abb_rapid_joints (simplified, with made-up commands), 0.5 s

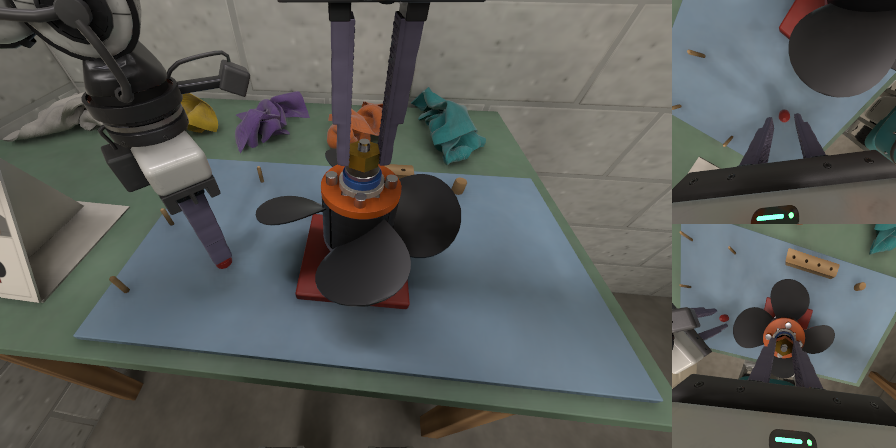R joints 132 15 -97 87 -50 97 -109, 386 -27 203, 0 0 -100, 2 -100 0, 30. L joints 132 41 -118 116 -62 79 14, 381 169 62, 0 0 -100, -78 -63 0, 39. Torso joints 267. Base. Head 0 48. Camera 149 0 355, 67 0 -74, 0 -100 0
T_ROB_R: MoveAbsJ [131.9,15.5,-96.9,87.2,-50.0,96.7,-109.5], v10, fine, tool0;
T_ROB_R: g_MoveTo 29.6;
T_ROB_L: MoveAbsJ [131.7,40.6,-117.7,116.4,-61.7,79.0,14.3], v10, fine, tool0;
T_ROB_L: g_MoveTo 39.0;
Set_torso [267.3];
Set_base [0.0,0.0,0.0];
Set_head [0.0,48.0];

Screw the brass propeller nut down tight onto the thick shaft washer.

T_ROB_R: MoveAbsJ [140.6,14.0,-108.6,87.6,-41.3,90.1,-55.3], v100, fine, tool0;
T_ROB_R: g_MoveTo 0.9;
T_ROB_L: MoveAbsJ [131.7,40.4,-117.7,116.4,-61.7,79.0,14.4], v10, fine, tool0;
Set_base [-0.1,0.0,0.0];
Set_head [-0.1,47.9];
